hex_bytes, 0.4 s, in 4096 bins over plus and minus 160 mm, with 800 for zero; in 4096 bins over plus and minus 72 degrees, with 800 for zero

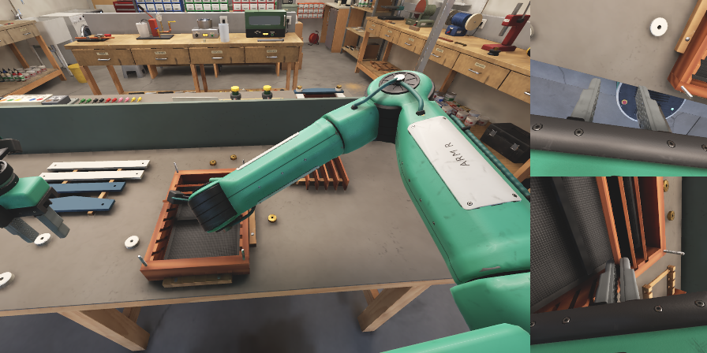R -109 454 405, -8 70 71, -2 -71 70, 5. L -421 365 240, 1 100 0, 98 -1 17, 45. Base. Head -10 42. Camera 544, 0 67 74, 100 0 0

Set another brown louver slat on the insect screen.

7E17E98547FD7F77D0FFF800800800800800800974800800800800800
